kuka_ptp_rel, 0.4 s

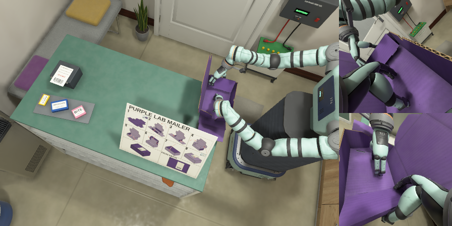R joints 53 13 -11 78 73 -112 30, 569 -82 933, -19 2 -98, 78 61 -14, 63, tips 8 0 104, 18 73 105, 8 79 103. L joints 52 13 -16 70 88 -102 -28, 556 45 894, 11 -1 -99, -4 100 -1, 61, tips 11 -2 104, 17 -76 105, 3 -75 105. Torso joints 267. Base. Camera 771 665 2101, 2 -38 -92, -97 -23 8

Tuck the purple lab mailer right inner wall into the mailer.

R: PTP_REL {A1 -6.48, A2 -0.25, A3 2.35, A4 11.78, A5 -1.01, A6 3.11, A7 -4.14}
R: GRIP(61.6)
R: SET_thumb({thumb_x 0.2, thumb_y -4.3, thumb_z 0.2})
R: SET_index({index_x 0.1, index_y 4.2, index_z 0.9})
R: SET_middle({middle_x 0.2, middle_y 2.3, middle_z 0.7})
L: PTP_REL {A1 -0.24, A2 0.15, A3 -0.02, A4 0.83, A5 0.15, A6 -0.31, A7 0.52}
L: GRIP(58.4)
